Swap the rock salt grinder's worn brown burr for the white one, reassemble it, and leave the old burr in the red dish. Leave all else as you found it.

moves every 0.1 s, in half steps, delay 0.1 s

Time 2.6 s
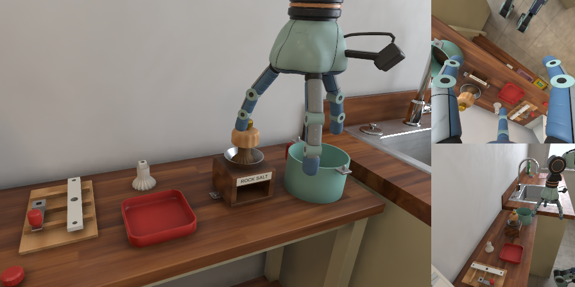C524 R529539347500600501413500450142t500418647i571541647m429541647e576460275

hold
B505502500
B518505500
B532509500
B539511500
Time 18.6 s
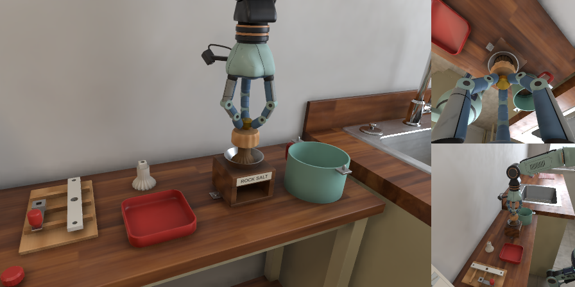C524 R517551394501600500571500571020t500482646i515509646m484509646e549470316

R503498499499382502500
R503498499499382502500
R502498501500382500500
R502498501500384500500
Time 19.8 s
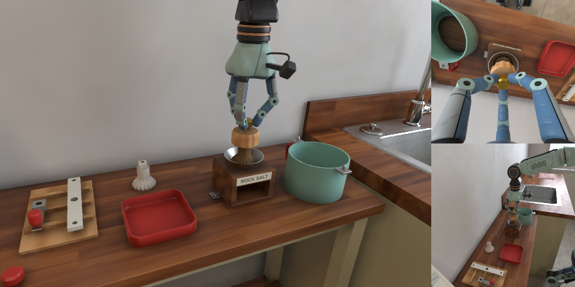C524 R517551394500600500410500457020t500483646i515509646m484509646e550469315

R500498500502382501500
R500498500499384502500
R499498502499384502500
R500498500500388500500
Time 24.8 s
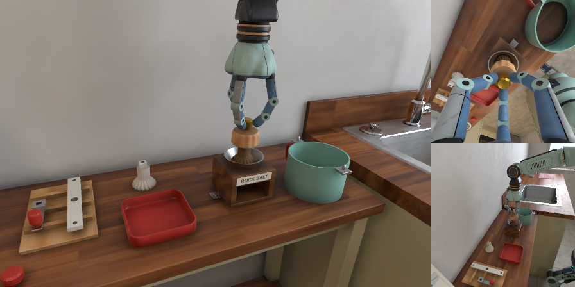C524 R516551393499600499554500416024t500480647i518511647m484509647e550469316

Rt500504499i495497498m503498499
Rt500509497i489493495m508495495
Rt500513495i484491492m513492492
Rt500510496i487493494m510494494
R500500500500484500500t500509496i488493494
R500500500500454500500
R500500500500424500500
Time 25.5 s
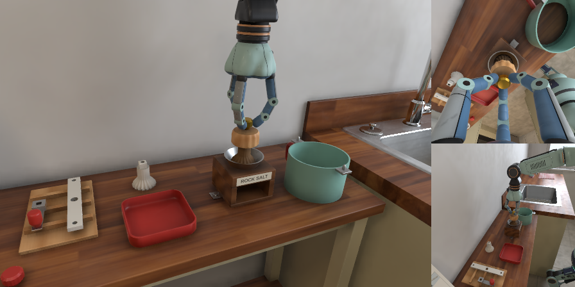C524 R516551394500600499566500425020t500482646i516511646m484508646e550470316

R500500500499400502500
R500500500499388502500t500510495i488491493m513495493
R500500500499382502500t500511495i486490492m515494492
R500500500500380500500t500512494i485489491m517493491
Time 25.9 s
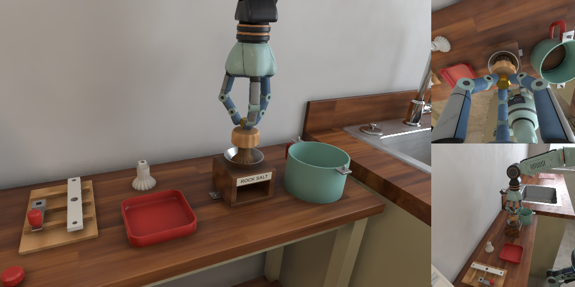C524 R517551394500600499599500487020t500483646i516511646m484508646e550470316

R500498500500384500500
R500498500499384502500
R500500500499382502500
R500498500499382502500
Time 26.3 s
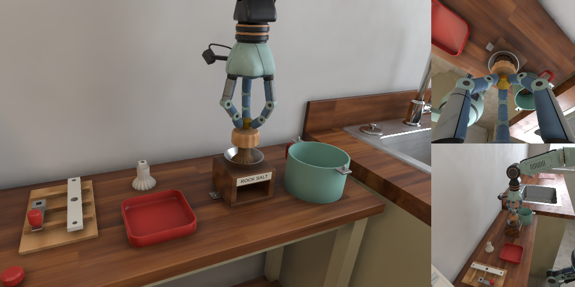C524 R517551393501600499573500569020t500483646i515511646m484509646e550470316

R500498500499382502500
R499500502499384502500
R497498501500384500500
R498498499500380500500
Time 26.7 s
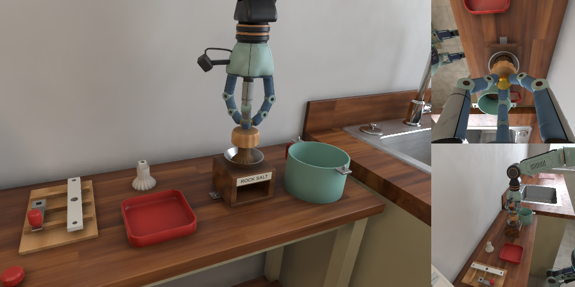C524 R517551394501600500480500598020t500482646i515511646m484508646e550470316

R498498499499382502500i487489492m517494491
R498498499499384502500
R498498499499384502500
R498498499499382502500
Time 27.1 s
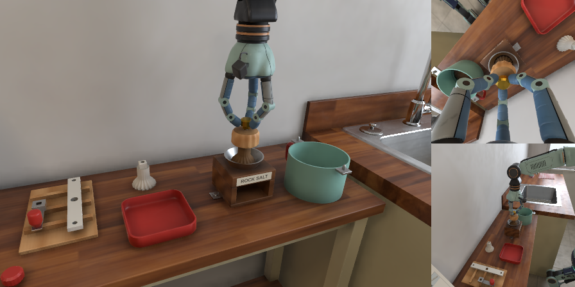C524 R517551394501600501417500556020t500482646i515510646m484508646e550469315

R498498499499382502500
R498498499502382501500t499513494m517495492
R498498499502380501500
R498498499499382502500
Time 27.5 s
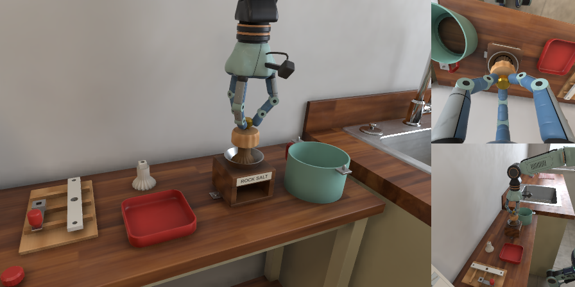C524 R517551394500600501405500470020t500482646i515510646m485509646e550469315

R498498499499382502500
R498498499500380500500
R498498499500382500500
R498496499499390502500
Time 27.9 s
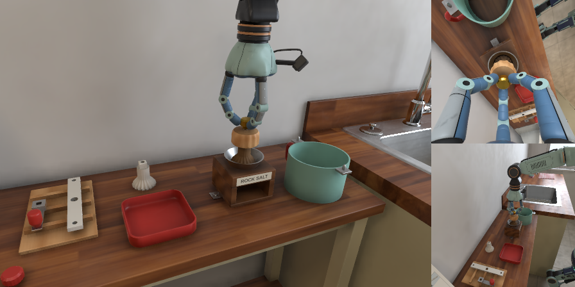C524 R516551394499600500476500403020t500482646i516510646m485509646e550469315

R501496498499412502500
R501496498500438500500t499513494i484489491m515494493
R501496498500472500500
hold
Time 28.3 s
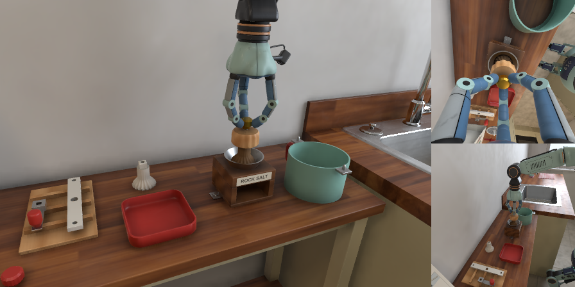C524 R516551394499600500522500402020t500482646i516510646m485509646e550469316

R500496500500500500500
hold
Rt500506497i492495496m508497496
Rt500499500i500499500m500499500
R501496498500508500500t500498500i502501500m498501500
R501496498500520500500t500496500i503502500m497502500
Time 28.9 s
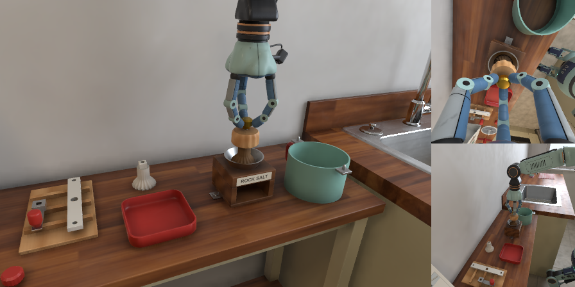C524 R516551394499600500521500402023t500481646i517511647m484510647e550469316

R500498500500546500500
R500500500500584500500i502501500
R500502500501608498500t500499500m498501500
R500502500501614498500t500499500m498501500
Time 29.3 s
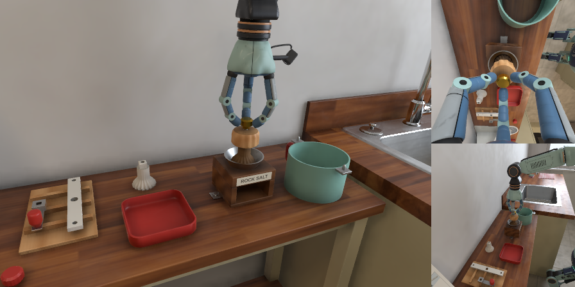C524 R517550394499600500474500403029t500478646i520512647m481511647e550469315

R500500500501618498500t500499500
R500500500500618500500t500499500
R500500500500616500500m499500500
R500500500500618500500
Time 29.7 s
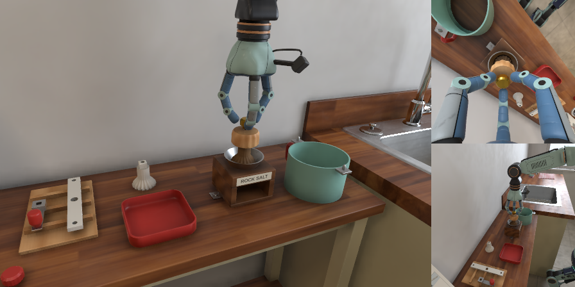C524 R517550393500600501405500470031t500477646i520512647m480512647e550469315

R500500500501620498500
R500502500501616498500
R500502500500616500500
R500500500500616500500
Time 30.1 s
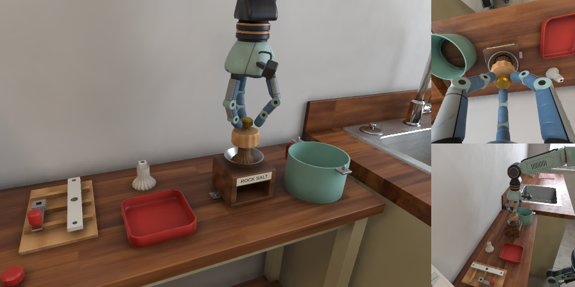C524 R517551393500600501417500556031t500477646i520512647m479512647e550469315

R499500502500616500500
R499500502500618500500
R500500500498620499500
R501500498499618497500
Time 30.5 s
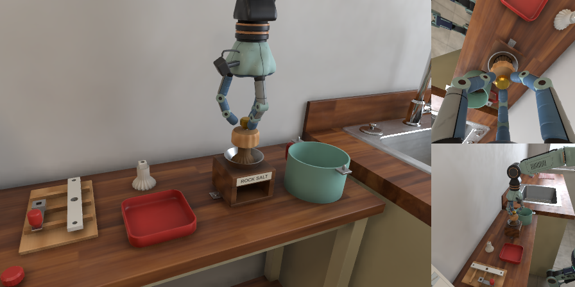C524 R516551394501600500481500598031t500477646i520512647m479512647e550470316

R500502500501618498500
R500502500503616499500
R500500500500618500500
R500500500500618500500
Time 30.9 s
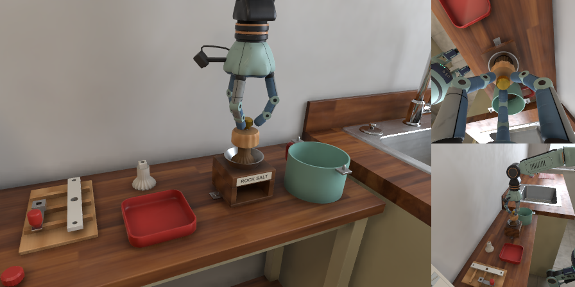C524 R516551394501600500565500576031t500477646i520512647m479512647e550470316

R500502500501618498500
R500500500501616498500
R500500500500618500500
R500500500500620500500
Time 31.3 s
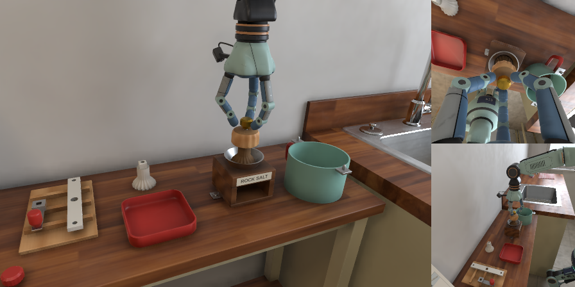C524 R516551394500600499600500498031t500477646i520512647m479512647e550470316

R500500500501618498500
R501500498501616498500
R501500498500590500500
R500500500500542500500
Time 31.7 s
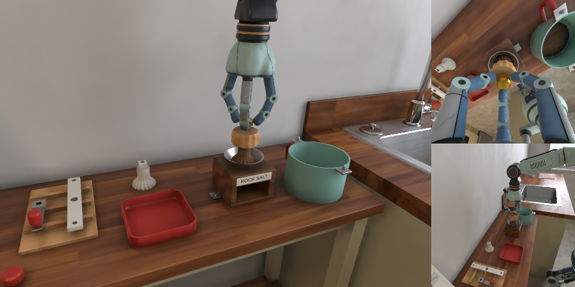C524 R517551393499600499562500422031t500477646i520512647m479512647e550469316

R499500502500510500500
hold
hold
Rt500504500i496497500m504497500
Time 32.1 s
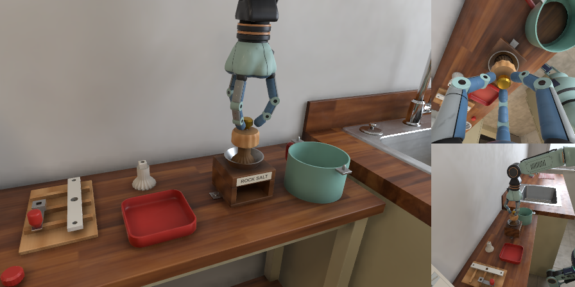C524 R516551394499600499554500416031t500477646i520512647m479512647e550469316

hold
Rt500504500i495497500m504497500
Rt500504500i499500500m505498500
Rt500499500m505498500
Rt500503499i494496497m505498498
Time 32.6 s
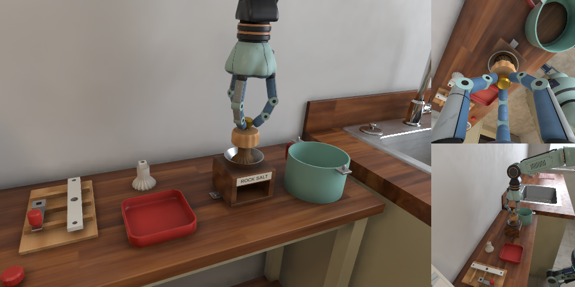C524 R516551394499600499554500416022t500481646i518510647m484509647e550469316

Rt500507497i488492494m509495495
Ri489493495
R500500500500484500500t500508496i488493494m510494494
R500500500500454500500i487493494m511494494
R500500500500424500500
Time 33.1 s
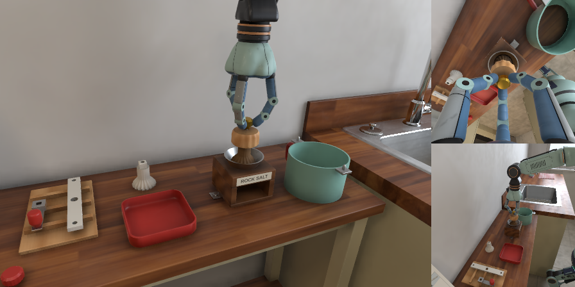C524 R517551394499600499567500426021t500482646i516510647m484508646e550470316

R500500500500400500500i488492494m512496495
R500500500499386502500t500508497m513496494
R500500500499384502500t500510496i486490492m514495493
R500500500499382502500t500511495i484489491m516494491
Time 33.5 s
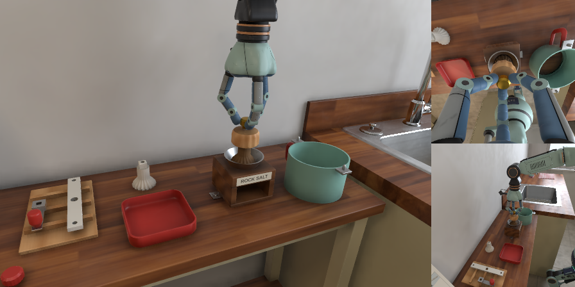C524 R517551393500600499600500509020t500482646i516510647m484508646e550470316

R500498500500382500500m517493491
R499498502500382500500t500511495
R499500502499382502500
R499500502499382502500
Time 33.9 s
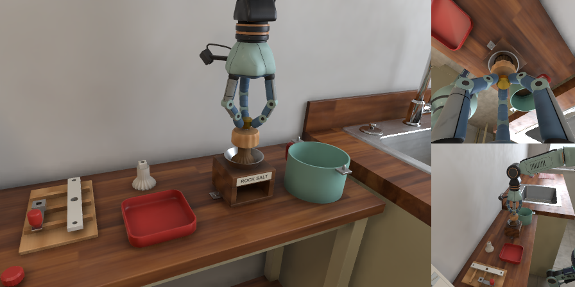C524 R517551394501600499555500583020t500482646i516510646m484508646e550470316

R497498501499380502500
R498498499499384502500
R498500499499384502500
R498500499500380500500
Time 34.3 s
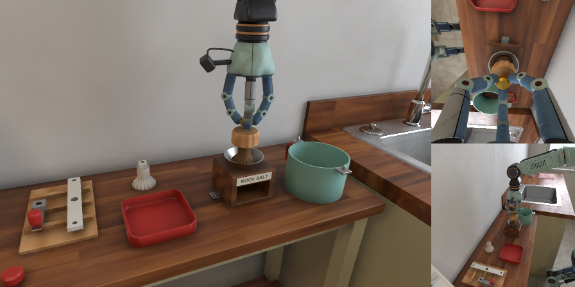C524 R517551394501600500470500595020t500482646i516510646m484508646e550469316

R498498499500382500500
R498498499499382502500
R498500499499384502500
R498498499499382502500
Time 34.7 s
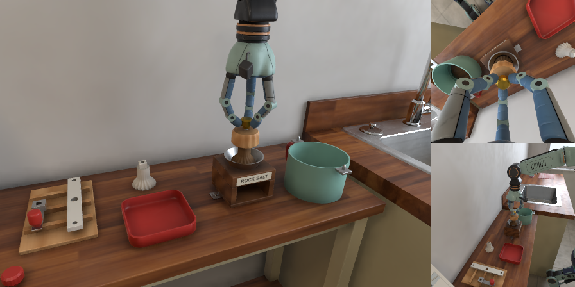C524 R517551394500600501407500536020t500482646i516509646m484508646e550469315

R498498499500382500500
R498500499500382500500
R498498499499382502500
R498498499499382502500t500512494m516494492
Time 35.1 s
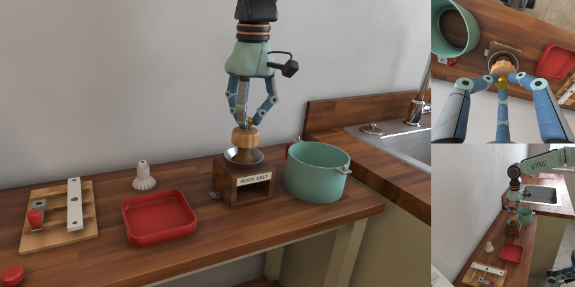C524 R517551394500600501409500460020t500481646i516509646m485508646e550469315

R498500499500380500500
R500498500500380500500
R500498500499384502500
R500498500499392502500
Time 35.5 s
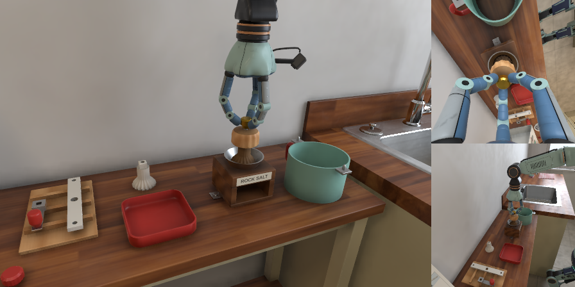C524 R517551394499600500485500401020t500482646i516509647m485509646e550469315

R500496500499410502500
R500496500500440500500
R500496500502474501500
Ri483491490m515492492
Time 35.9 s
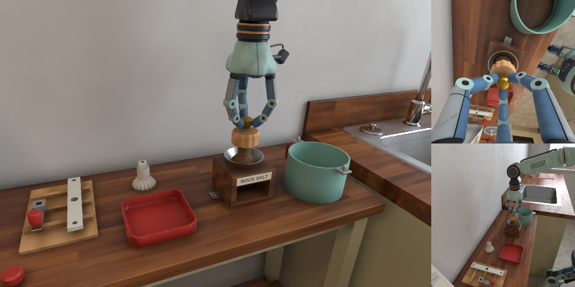C524 R516551394499600500522500402020t500482646i517509647m485509646e550469315

hold
hold
R500496500500502500500t500506498i491495496m508496497
R500496500500504500500t500499500i500499500m501500500
R500496500500514500500t500498500i502501500m498501500
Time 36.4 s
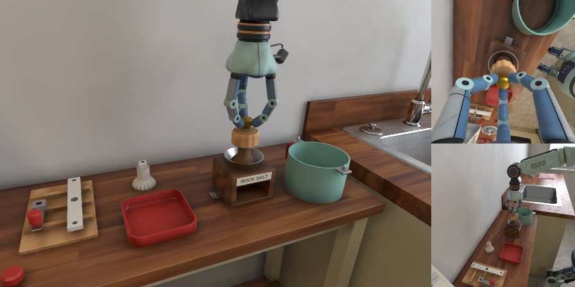C524 R516550394499600500519500402023t500481646i518509647m484510647e550469315

R500498500500528500500t500496500i503502500m497502500
R501500498500564500500m497501499
R501500498501600498500t500499500
R500500500499614497500t500499500i501501500m498501500
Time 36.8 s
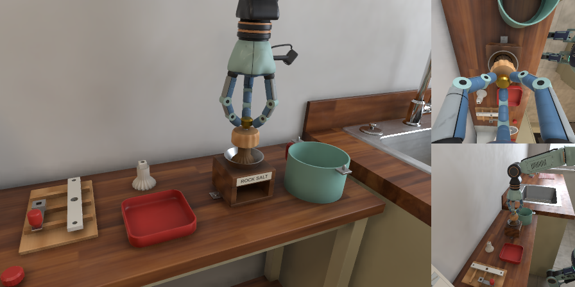C524 R517550394499600501474500403028t500478646i520511647m482511646e550469315

R498500499500620500500m498501500
R500502500500620500500t500499500
R500500500500620500500
R499500502501616498500t500499500
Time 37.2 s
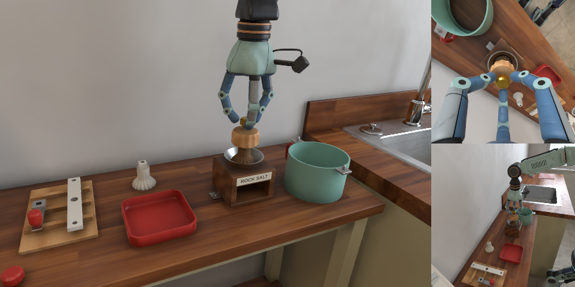C524 R517550393499600501408500460031t500477646i520512647m480512646e550469315

R500500500501618498500
R500502500500618500500
R500500500500618500500
R500500500500616500500
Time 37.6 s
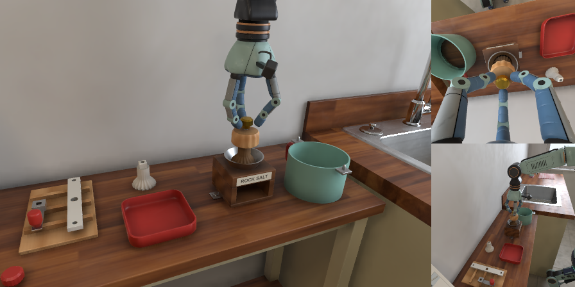C524 R516550393500600501411500546031t500476646i520512647m480512646e550469315

R500500500500618500500
R500500500498620499500
R500500500499618497500
R500502500501618498500
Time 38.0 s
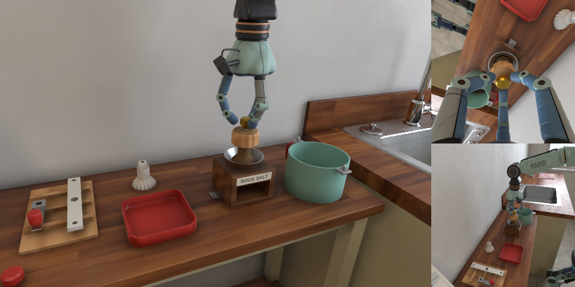C524 R516550394501600500481500598031t500476646i520512647m480512646e550470316

R500502500500618500500
R500500500500618500500
R502500501501618498500
R500500500501616498500
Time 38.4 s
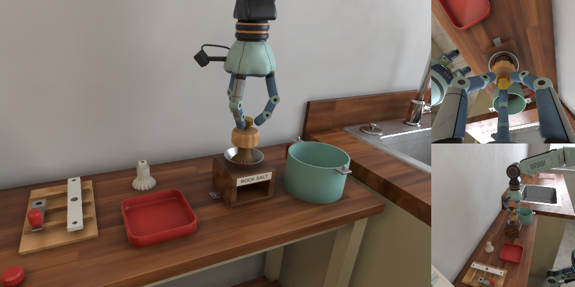C524 R516550394501600499566500576031t500476646i520512647m480512646e550470316

R500502500501616498500
R500502500500618500500
R500500500500620500500
R500500500501618498500
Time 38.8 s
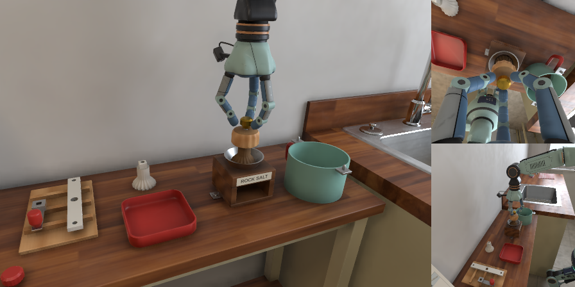C524 R516551394500600499600500497031t500476646i520512647m480512646e550470316

R500500500501618498500
R500500500501616498500
R500500500501610498500
R500500500500566500500
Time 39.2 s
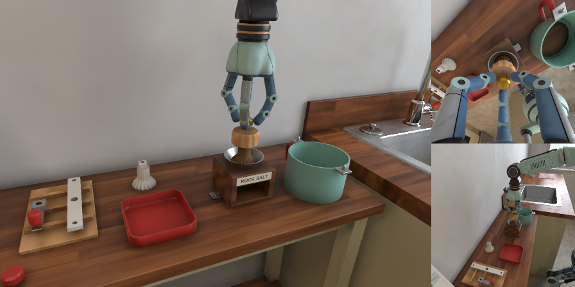C524 R516551394499600500557500418031t500476646i520512647m480512646e550470316

R500500500500522500500
hold
hold
Rt500504500i495497499m504498500
hold
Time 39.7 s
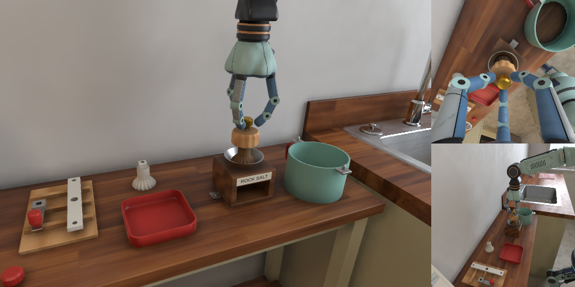C524 R517551394499600500553500415031t500476646i520512647m480512646e550470316

Ri495497499m504498500
Rt500504500i499500500m504497500
Ri500501500m504497500
Rt500499501i499500500m500499500
Rt500503498i492495496m506496496
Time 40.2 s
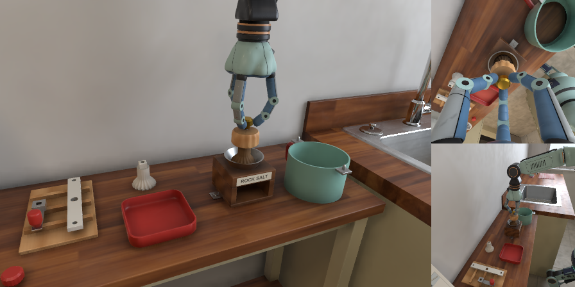C524 R516551394499600500553500415023t500481647i518510647m484510647e550470316

Rt500508496i487492494m511494494
R500500500500494500500
R500500500500468500500
R498500499499438502500i488493494m511494494
R498500499499410502500t500508496m512494494
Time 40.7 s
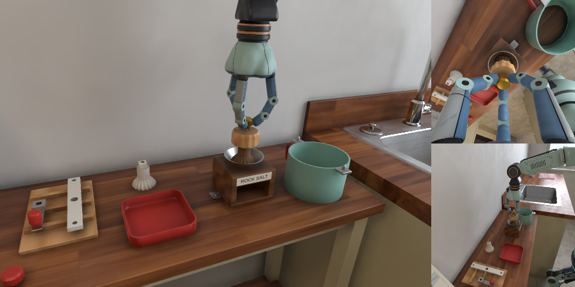C524 R517551394499600499572500431020t500482646i516509646m484509646e550470316

R500500500500392500500t500509496i487492493m513494494
R498498499500384500500t500510495i486491492m514493492
R498498499499382502500t500511495i484490491m516492492
R500500500499380502500
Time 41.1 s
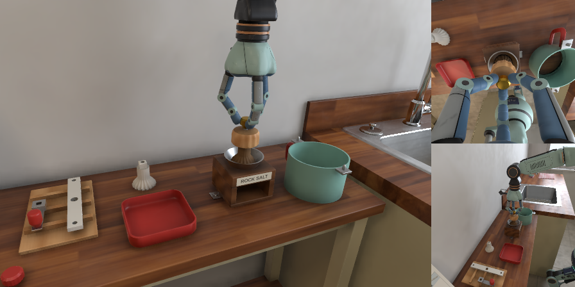C524 R517551394500600499600500508020t500482645i516509646m485509646e550470316

R500498500499382502500
R498498499499384502500
R500500500499380502500
R500498500499380502500
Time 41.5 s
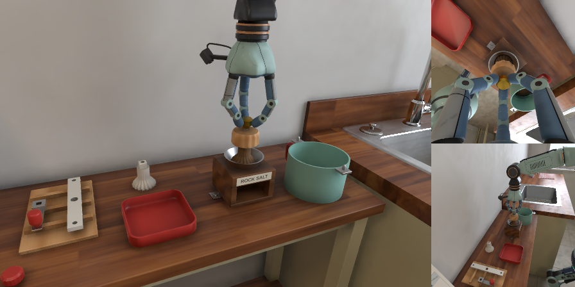C524 R517551394501600499565500576020t500482645i515509646m484509646e550470316

R498498499499382502500
R498500499500380500500
R498500499500380500500
R500498500499384502500
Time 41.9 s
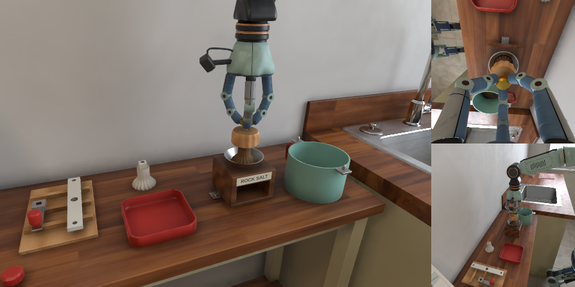C524 R517551394501600501469500595020t500482646i515509646m484509646e550469315

R500498500499382502500i486490492m517493491
R500500500499384502500
R498500499499380502500
R498498499500382500500
